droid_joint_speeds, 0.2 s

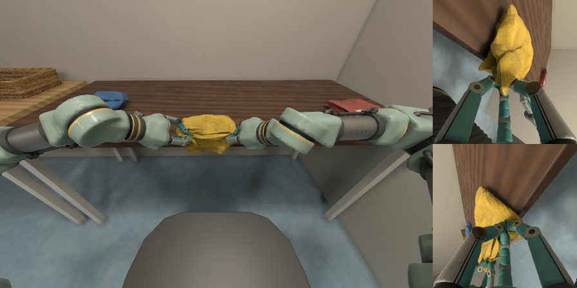R joints 101 41 -89 136 -155 84 80, 508 -64 831, 71 39 -59, -68 17 -71, 1, tips 0 -3 146, 6 6 148, -12 7 144. L joints 90 53 -70 136 -134 74 49, 477 98 853, 59 -55 -59, 66 -9 75, 2, tips 0 8 147, 8 -6 148, -6 -6 148. Torso joints 88. Base. Head 0 40. Camera 109 0 1132, 76 0 -65, 0 -100 0

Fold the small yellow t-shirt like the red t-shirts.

[0.00, 0.00, 0.00, 0.00, 0.00, 0.00, 0.00, 0.69, 0.000, 0.000, 0.000, 0.000, 0.000, 0.000, 0.000, 0.000, 0.000, 0.05, -0.10, 0.05, -0.17, -0.03, 0.17, 0.25, 0.65, 0.000, 0.000, 0.000, 0.000, 0.000, 0.000, 0.000, 0.000, 0.000, 0.000, 0.000, 0.000, 0.00, 0.00, 0.00]
